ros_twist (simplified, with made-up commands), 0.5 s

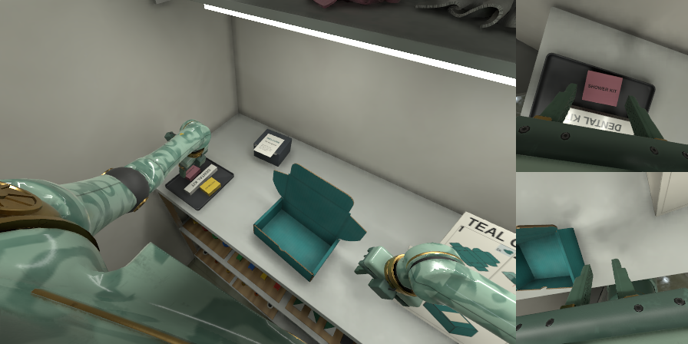R 358 -104 975, 17 21 -96, -22 -94 -24, 30. L 457 545 903, 1 36 -93, 100 -3 0, 74. Base. Camera 88 39 1551, 56 32 -76, 50 -87 0

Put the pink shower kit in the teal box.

right_twist: {linear: {x: 0.000, y: 0.000, z: 0.000}, angular: {x: 0.00, y: 0.00, z: 0.00}}
right_gripper: {position: 0.030}
left_twist: {linear: {x: 0.001, y: -0.001, z: -0.050}, angular: {x: 0.02, y: 0.00, z: 0.00}}
left_gripper: {position: 0.074}
cmd_vel: {linear: {x: 0.000, y: 0.000}, angular: {z: 0.000}}
